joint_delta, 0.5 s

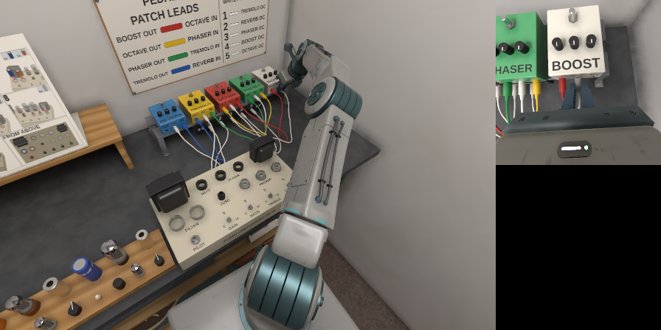R joints 54 65 35 45 -10 52 -43, 696 -455 106, 52 5 -85, 8 -100 -1, 10. Torso joints 518. Base. Head -30 50. Camera -11 112 665, 56 -32 -76, -50 -87 0

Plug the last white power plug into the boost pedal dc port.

R491508499483500498503490 B500500500
